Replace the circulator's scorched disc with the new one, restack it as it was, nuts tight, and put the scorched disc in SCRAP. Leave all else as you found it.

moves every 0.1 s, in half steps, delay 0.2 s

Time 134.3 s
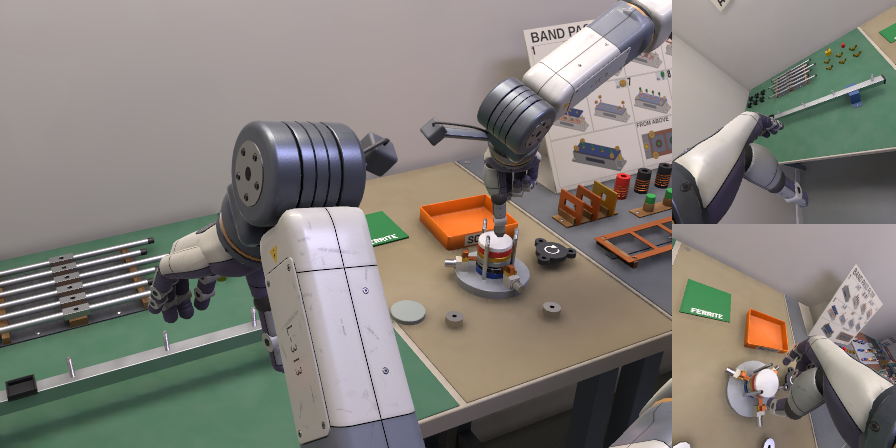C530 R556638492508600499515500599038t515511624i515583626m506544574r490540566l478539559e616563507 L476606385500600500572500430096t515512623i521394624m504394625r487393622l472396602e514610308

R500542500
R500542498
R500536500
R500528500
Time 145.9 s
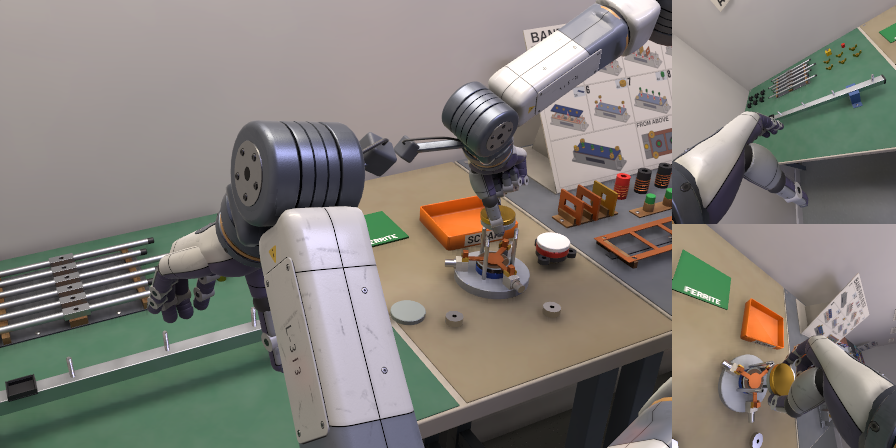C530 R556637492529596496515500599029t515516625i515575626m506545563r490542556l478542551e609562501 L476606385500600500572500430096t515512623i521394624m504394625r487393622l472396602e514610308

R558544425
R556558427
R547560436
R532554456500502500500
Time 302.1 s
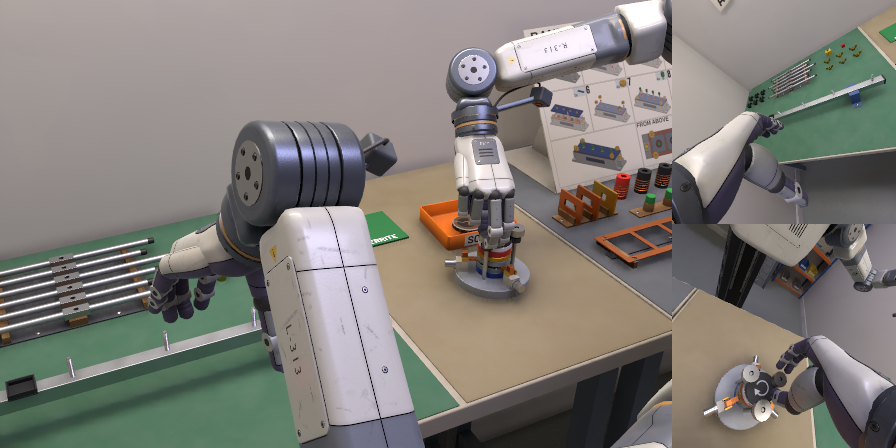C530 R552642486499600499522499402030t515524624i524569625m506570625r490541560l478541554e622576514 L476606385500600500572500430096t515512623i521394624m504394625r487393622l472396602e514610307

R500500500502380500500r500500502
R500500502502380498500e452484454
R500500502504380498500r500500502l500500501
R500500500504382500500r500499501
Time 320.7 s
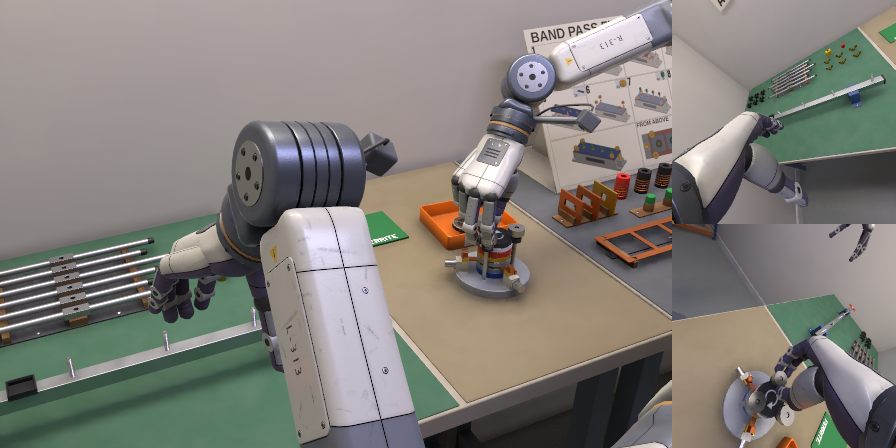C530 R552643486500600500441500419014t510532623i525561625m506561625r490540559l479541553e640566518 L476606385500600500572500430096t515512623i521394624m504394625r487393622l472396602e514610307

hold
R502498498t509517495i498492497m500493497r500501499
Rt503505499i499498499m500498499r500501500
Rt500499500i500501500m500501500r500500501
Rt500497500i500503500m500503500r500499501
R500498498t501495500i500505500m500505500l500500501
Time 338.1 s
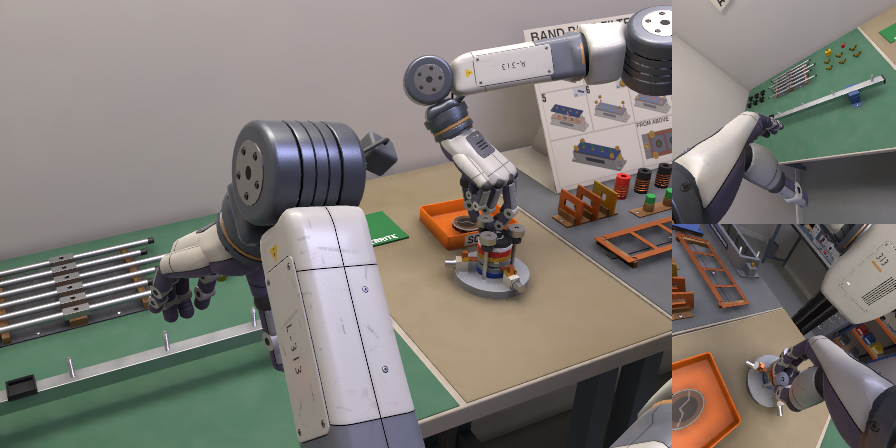C530 R553643499501600501574500433015t512531623i524560625m506562625r490543555l478541551e610583509 L476606385500600500572500430096t515512623i521394624m504394625r487393622l472396602e514610307

R498498498500578502500
R498500498500560502500
R496500498500540502500
R496498498500530502500t508522492m499486494
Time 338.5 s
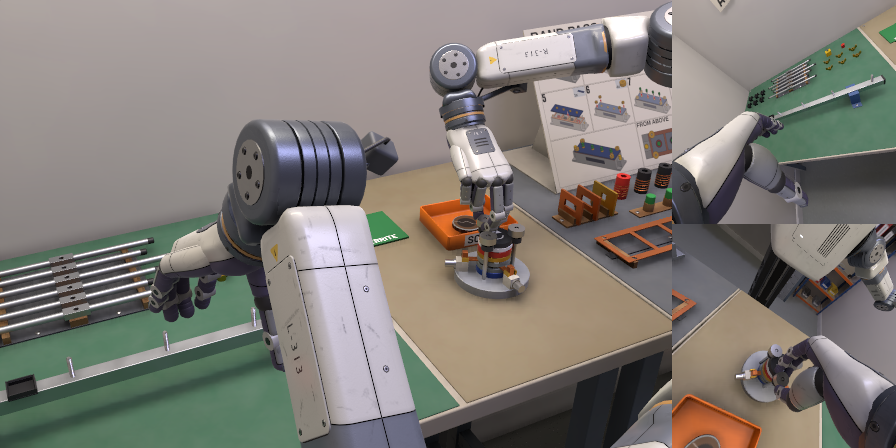C530 R554643499501600500528500404015t511531623i524560625m506562625r490543555l478541551e621582516 L476606385500600500572500430096t515512623i521394624m504394625r487393622l472396602e514610307

R496498498500528502500
R496500498502528502500
R496500498502530502500t510522492m500487494
R496500498502546502500
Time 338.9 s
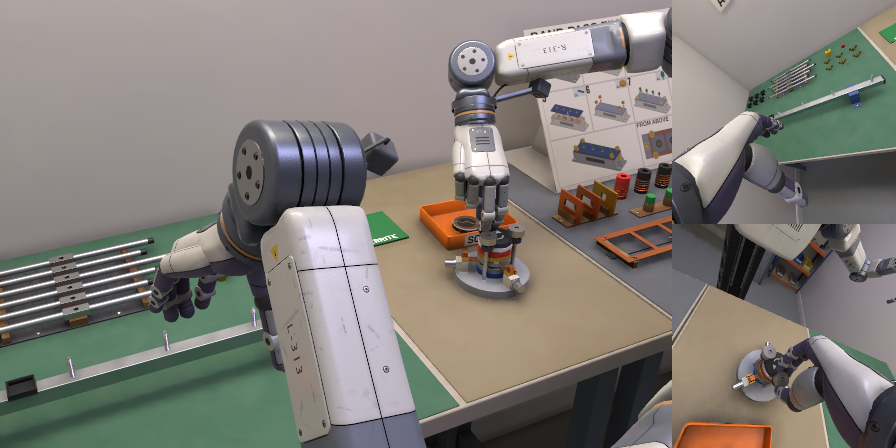C530 R554643499501600499503499400014t511531623i524559625m505562625r490543555l478541551e627582518 L476606385500600500572500430096t515512623i521394624m504394625r487393622l472396602e514610307

R496498500502562502500
R496498500502558502500
R496500500500542502500
R498500500500484500500
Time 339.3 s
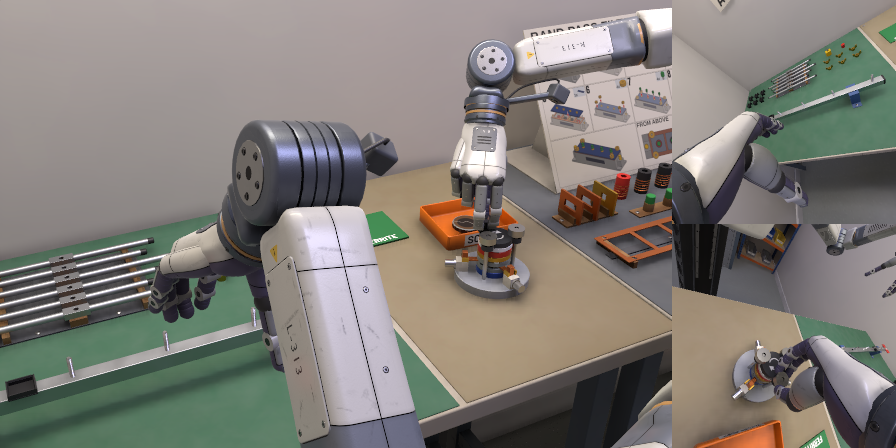C530 R554643499501600500473500404014t512531623i524559625m505561625r490543555l478541551e635580521 L476606385500600500572500430096t515512623i521394624m504394625r487393622l472396602e514610307

Rt511523492
hold
hold
Ri497490496m501489495
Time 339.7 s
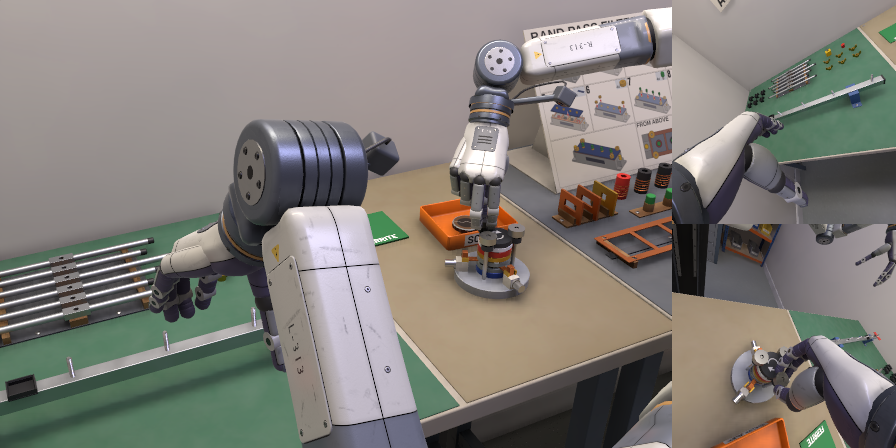C530 R554643499502600499469500405014t513531624i524559625m505561625r490543555l478541551e635580521 L476606385500600500572500430096t515512623i521394624m504394625r487393622l472396602e514610307

Rt505513496i498494498m500494497
R500498498t500501500i500499500m500499500
Rt500498500i500502500m499502500
R500498500t501496500i500504500m500504500
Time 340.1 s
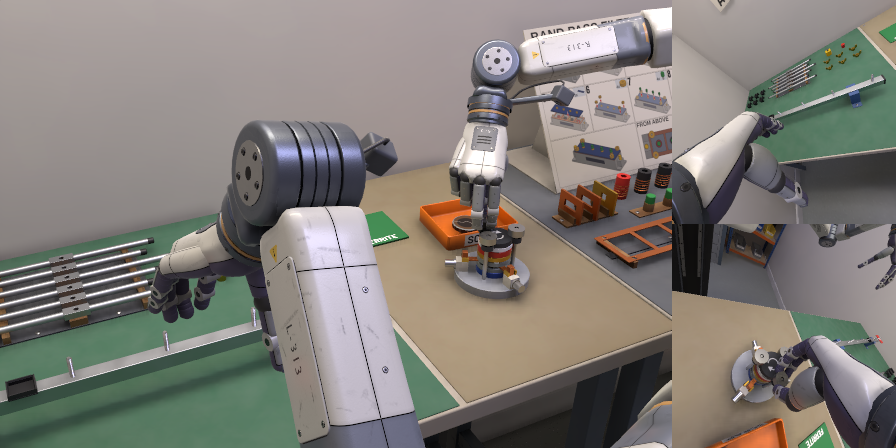C530 R553643499502600500471500404015t514531624i524560625m505561625r490543555l478541551e635580521 L476606385500600500572500430096t515512623i521394624m504394625r487393622l472396602e514610307

Rt501495500i500507500m500506500r500499502l500499501
Rt502496500i500507500m501506500r500498504l500499503
Rt501498500m501503500r500496505
R500498500m501501500r500498506l501499506
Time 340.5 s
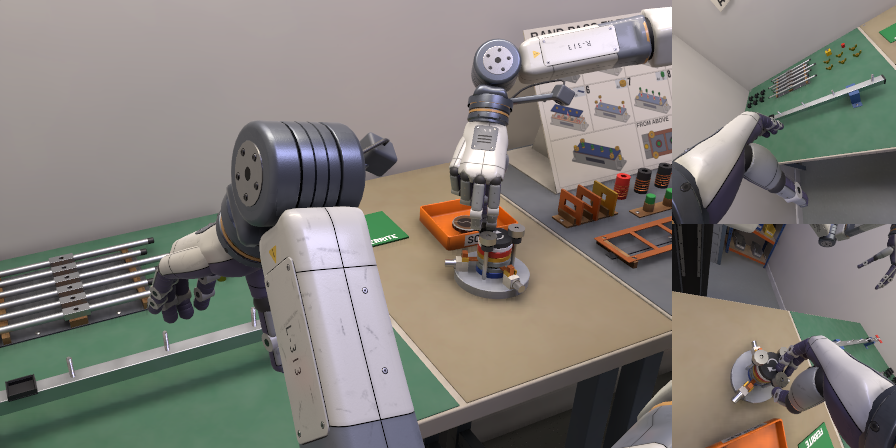C530 R553643499501600500471500404025t514526624i524565625m505566625r490543556l478541551e636580521 L476606385500600500572500430096t515512623i521394624m504394625r487393622l472396602e514610307

R500482500500498500500l500500504
R502460498500496500500l500500503
R506450496500486500500r500500502l500500502
R510452494500474500500r500500502
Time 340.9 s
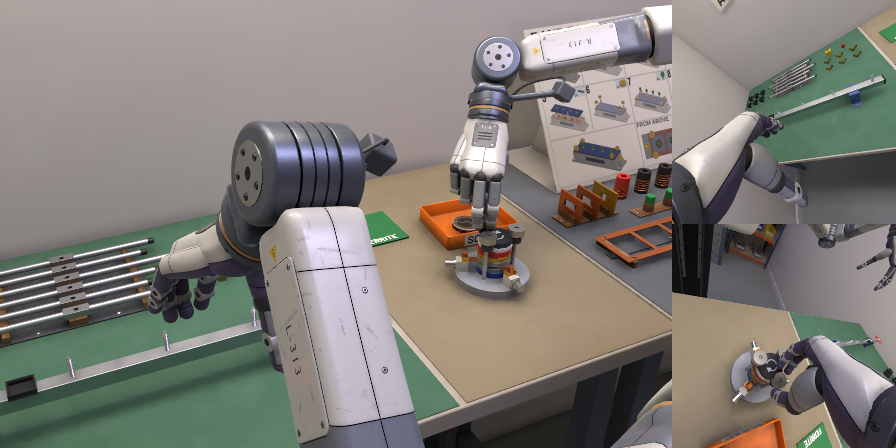C530 R554641499501600500472500404029t515524624i524569625m506568625r490540563l478540557e636579521 L476606385500600500572500430096t515512623i521394624m504394625r487393622l472396602e514610307

R510464493500466500500r500500502
R512476491500462500500r500500502l501500501
R512486491500460500500
R514490491500460500500l500499501
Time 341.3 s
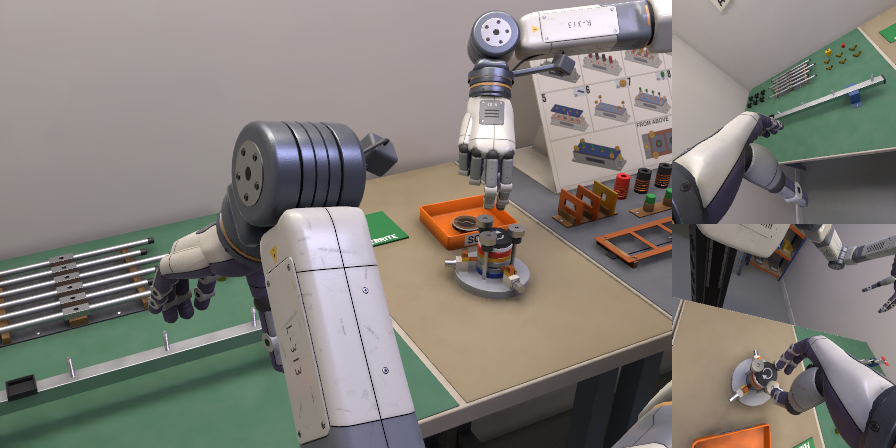C530 R555632497501600500489500401029t515524624i524569625m506568625r490540565l478540559e634576519 L476606385500600500572500430096t515512623i521394624m504394625r487393622l472396602e514610307

R514494491500460500500
R514496491500460500500
R514500491500460500500
R514502491500460500500l501500500
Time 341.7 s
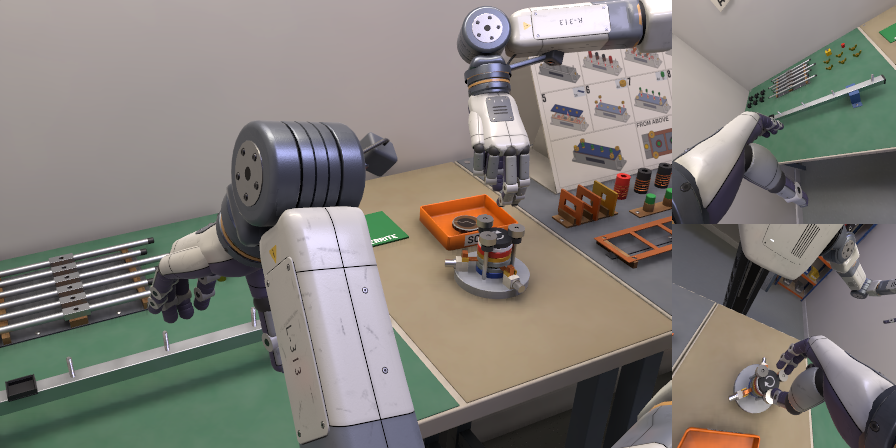C530 R558630495500600500518500402029t515524624i524569625m506568625r490540566l478539560e630576518 L476606385500600500572500430096t515512623i521394624m504394625r487393622l472396602e514610307

R515504489500460500500e480496491
R514508491500462500500e482494491
R512516491500462500500e484502493
R512524491500464500500
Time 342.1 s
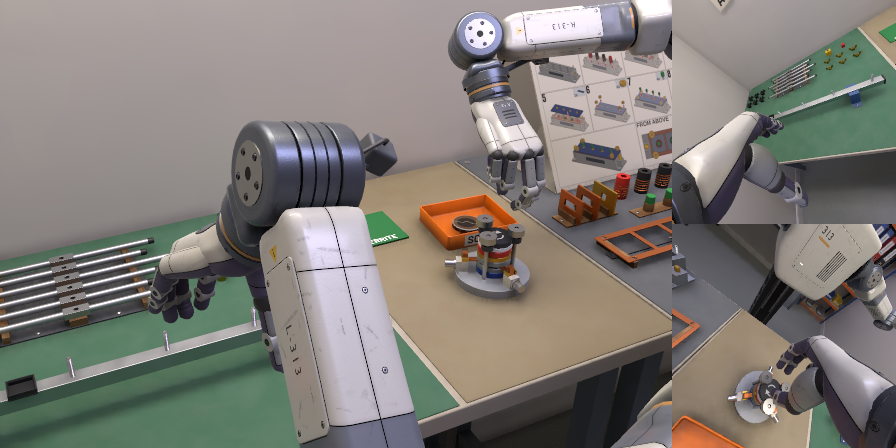C530 R561630493500600500544500410029t515524624i524569625m506568625r490540566l479539560e627576517 L476606385500600500572500430096t515512623i521394624m504394625r487393622l472396602e514610307

R508536492500474500500
R506542498500486500500
R502530500500494500500
hold
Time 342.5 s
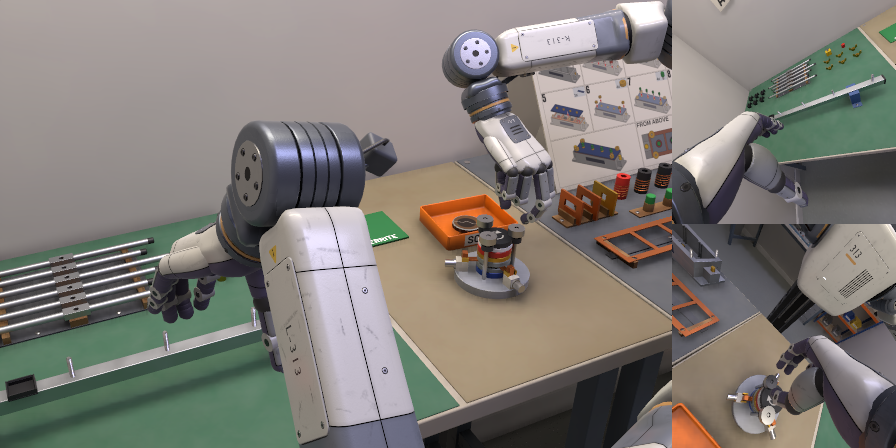C530 R563636492500600500562500422029t515524624i524569625m506568625r490540566l479539560e624578516 L476606385500600500572500430096t515512623i521394624m504394625r487393622l472396602e514610307

hold
hold
R500506498
R500514498500500498500
R500520500
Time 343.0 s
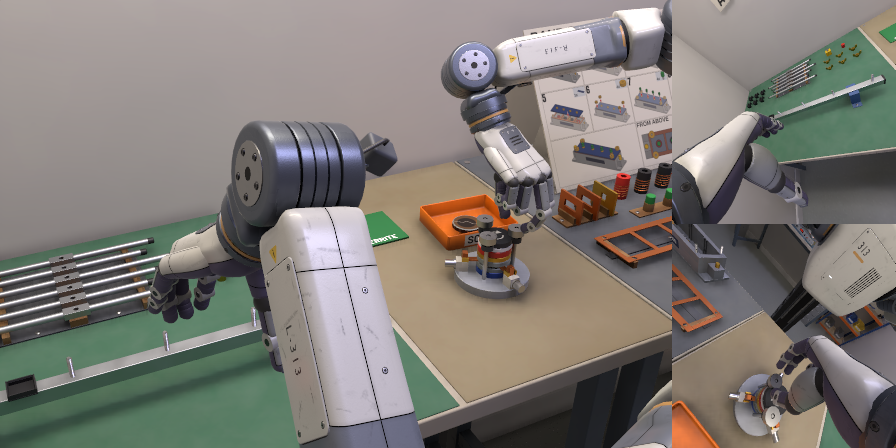C530 R564639492500600500564500423029t515524624i524569625m506568625r490540566l479539560e623580516 L476606385500600500572500430096t515512623i521394624m504394625r487393622l472396602e514610307

R500520500
hold
hold
R500500500
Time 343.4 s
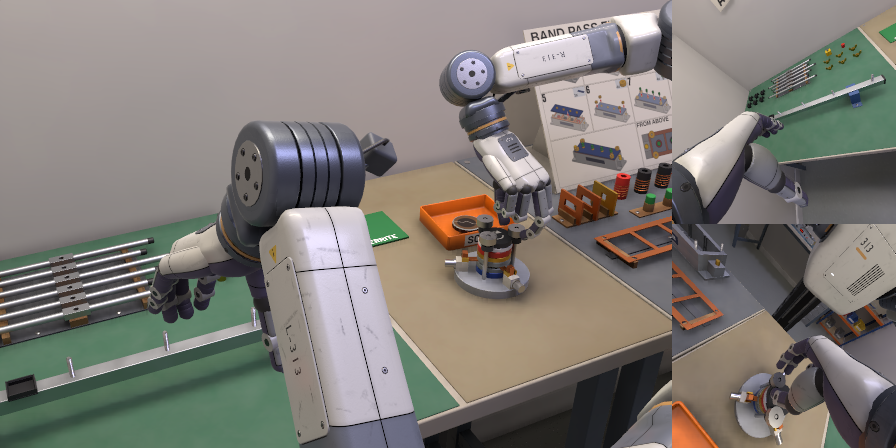C530 R564642492501600500564500423029t515524624i524569625m506568625r490540566l479539560e623581516 L476606385500600500572500430096t515512623i521394624m504394625r487393622l472396602e514610307

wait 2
R500502500t500504500i500496500m500496500
R500502500500502500500
R500502502500504500500m500495500
Rt500500501i500496500m500495500
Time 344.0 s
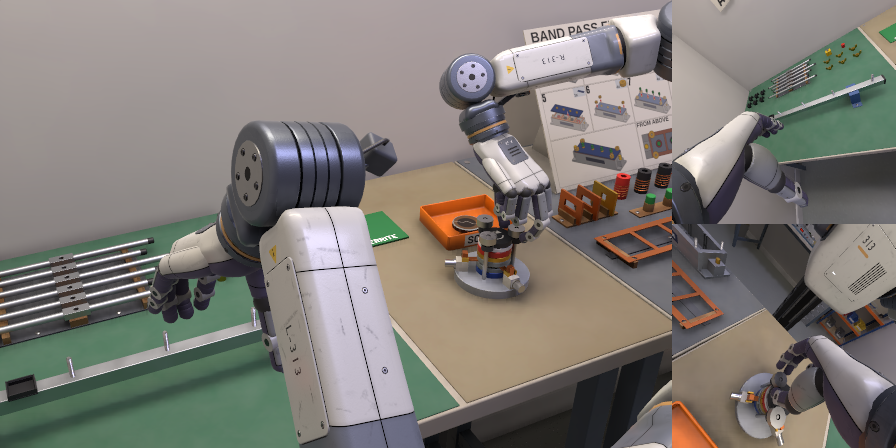C530 R564643492501600500564500423026t515526624i524567625m506567625r490540566l479539560e623581516 L476606385500600500572500430096t515512623i521394624m504394625r487393622l472396602e514610307

R500502500500504500500t500498500i500496500m500495500
R500502500500504500500m501500500
R500500500500512500500i499496500m500501500
R500500502500526500500i499496500
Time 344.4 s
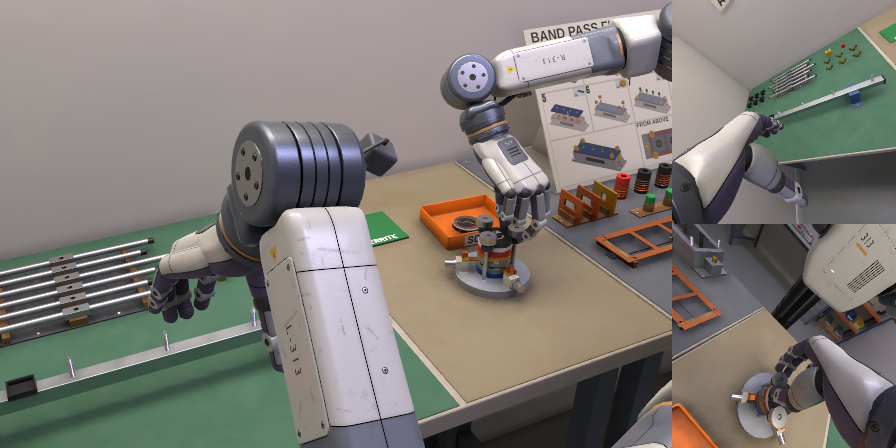C530 R564643492501600500561500421021t515526624i524563625m506562626r490540566l479539560e623582516 L476606385500600500572500430096t515512623i521394624m504394625r487393622l472396602e514610307

R500500502500550500500t501505500i499499500m500497499
R500500502500570502500t502515497i499495498m500492497r500501498l500500498
R498500502500576502500t502523493i498490496m500487495r500500497l500500497
R498500500498574502500t502523492i498489496m499486494l501500497e561488517
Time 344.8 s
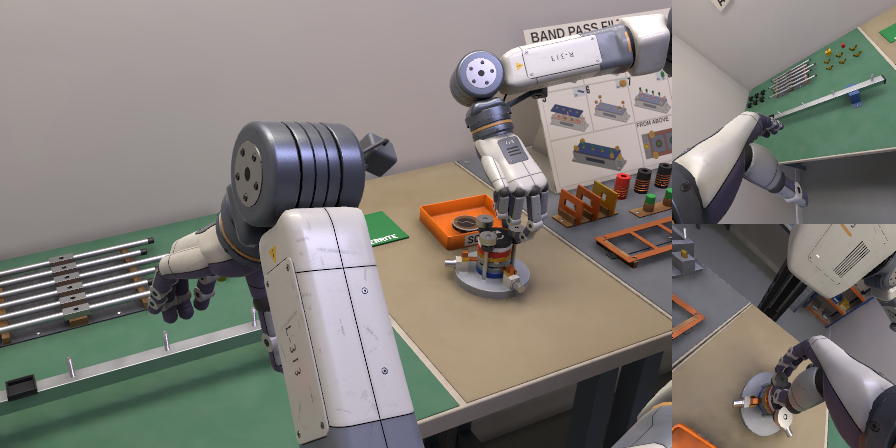C530 R564643492501600500546500411021t515526624i524561626m506564626r490540566l479539560e627582518 L476606385500600500572500430096t515512623i521394624m504394625r487393622l472396602e514610307

R498500500498576500500t504523492i498488496m499485494r500500497l501501497
R496498500500574500500t506522492r500500497
R496498500500550502500l500500498
Rt508522492r500500497l500500498
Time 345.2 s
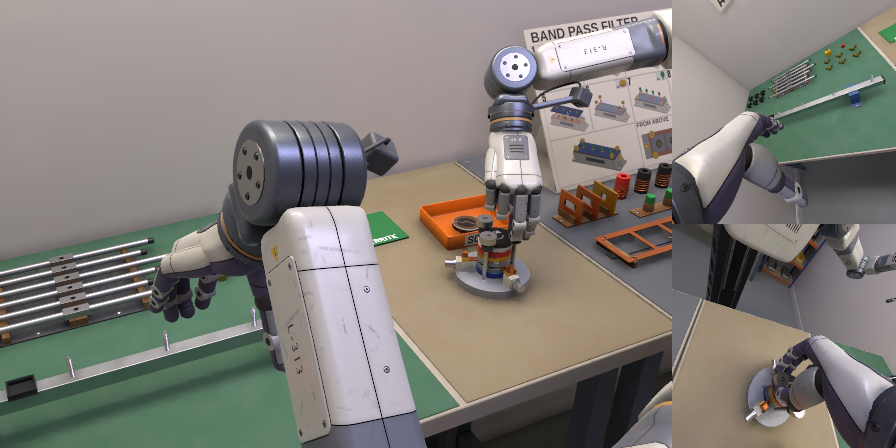C530 R564643492501600499489500401015t511531623i524559625m507562625r490540562l479539556e640580522 L476606385500600500572500430096t515512623i521394624m504394625r487393622l472396602e514610307

hold
Rt509522492r500501497l500501498
hold
R496498500500494500500t504512497i498495498m499492497r500500499l500500499
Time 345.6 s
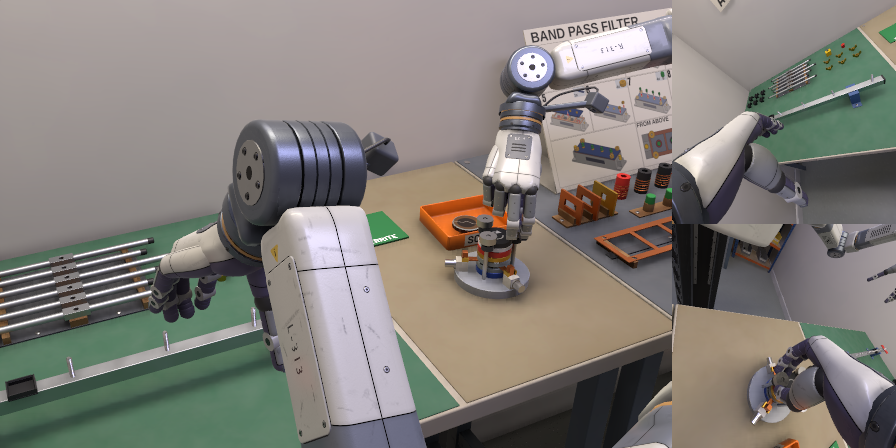C530 R564643492500600499474499403015t512531623i525559625m507562626r490540559l479540554e645579523 L476606385500600500572500430096t515512623i521394624m504394625r487393622l472396602e514610307

R496498500500484500500t499500500i500499500m500500501r500499501l500499501
R496498500502464500500t499498500i500502500m500502500
R496498500502438500500t500496500i500504500m500504500
R498498500500420500500t501495500i500508500m500506499r500500502l500500502
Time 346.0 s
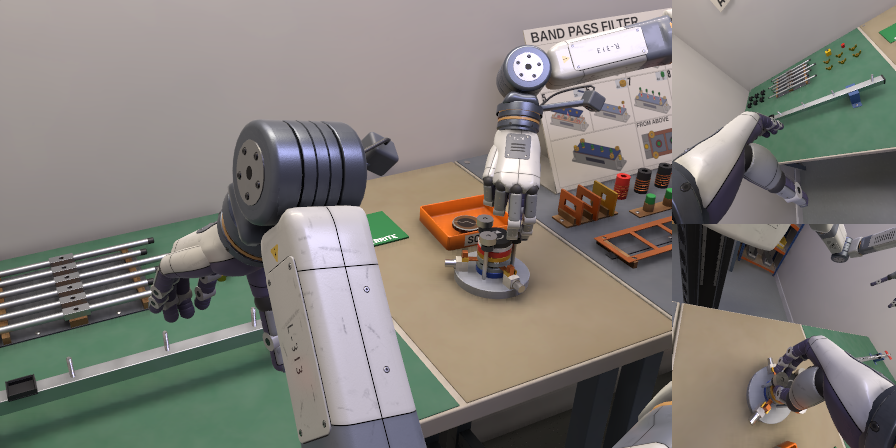C530 R564643492500600499481499402017t512529624i525560625m506563626r490540559l479540553e644579523 L476606385500600500572500430096t515512623i521394624m504394625r487393622l472396602e514610307

R498500500500414500500t502495500i499508500m500506499r500500503l501499502
R500502500500416500500t502498500i499505500m500503499r500501503l501499503
R500502500500422498500t502500500r500501503
R500502500500440498500m500499500r499501504l500500502
